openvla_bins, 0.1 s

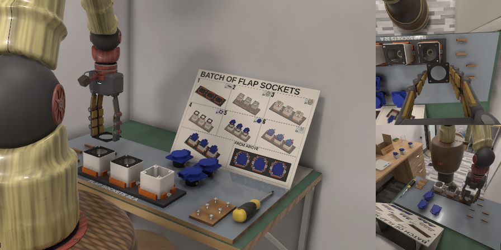R -239 19 1315, -5 95 32, -82 -22 52, 62. Camera 559, 5 -95 -31

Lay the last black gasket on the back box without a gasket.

140 132 115 128 128 128 111
